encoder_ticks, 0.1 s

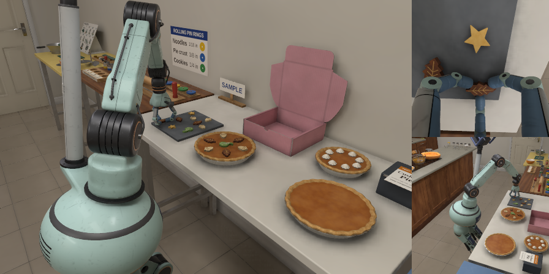R joints -49 34 95 -11 44 -95, 330 404 13, 1 1 -100, -88 48 -1, 31, tips 0 -23 132, 20 12 131, -21 12 132. Torso joints 238. Base. Camera -281 -710 564, 55 71 -45, 79 -62 -1
1490,2432,3133,1928,2553,966,31,0,-23,132,20,12,131,-21,12,132,238,0,0,2048

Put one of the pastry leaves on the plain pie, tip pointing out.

1489,2421,3130,1930,2566,965,27,0,-23,131,19,11,131,-18,11,130,238,0,0,2048
